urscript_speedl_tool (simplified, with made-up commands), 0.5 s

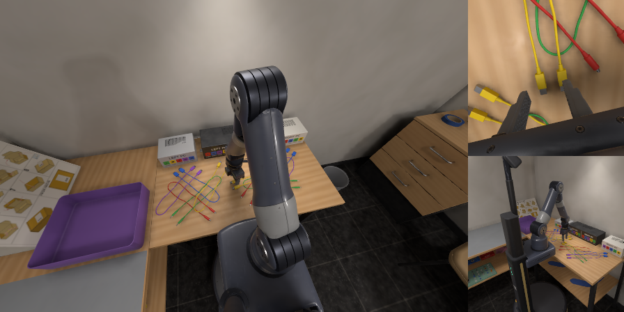R 4 714 398, 0 100 -1, 44 -1 -90, 49. Base. Head -12 53. Camera 770, 0 80 61, 100 0 0

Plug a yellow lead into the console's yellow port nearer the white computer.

speedl(in_tool([0.011, -0.015, 0.071, 0.01, 0.01, 0.19]), a=5)
rq_move(197)
set_base([0.000, 0.000, 0.000])
set_head([0.00, 0.00])
